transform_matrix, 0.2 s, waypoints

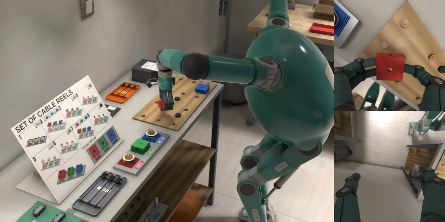R 334 -509 274, 0 0 -100, 0 100 0, 126, tips 0 -75 146, 12 74 147, -12 74 147. L 474 214 67, 1 0 -100, 49 -87 1, 49, tips 0 35 133, 12 -32 131, -12 -32 131. Base. Camera 58 1808 1058, 21 -82 -53, -97 -25 0
right matrix: -1.000 0.001 0.000 0.334 0.001 1.000 0.000 -0.509 0.000 0.000 -1.000 0.274; gripper: 0.126; thumb: 0.000 -0.075 0.146; index: 0.012 0.074 0.147; middle: -0.012 0.074 0.147
left matrix: 0.873 0.488 0.006 0.474 0.488 -0.873 -0.005 0.214 0.003 0.007 -1.000 0.067; gripper: 0.049; thumb: 0.000 0.035 0.133; index: 0.012 -0.032 0.131; middle: -0.012 -0.032 0.131
base: 0.000 0.000 0.000

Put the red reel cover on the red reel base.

right matrix: -1.000 0.001 0.000 0.334 0.001 1.000 -0.001 -0.508 0.000 -0.001 -1.000 0.275
left matrix: 0.802 0.598 0.006 0.481 0.598 -0.802 0.001 0.268 0.005 0.003 -1.000 0.067; gripper: 0.034; thumb: 0.000 0.027 0.131; index: 0.012 -0.027 0.130; middle: -0.012 -0.026 0.129
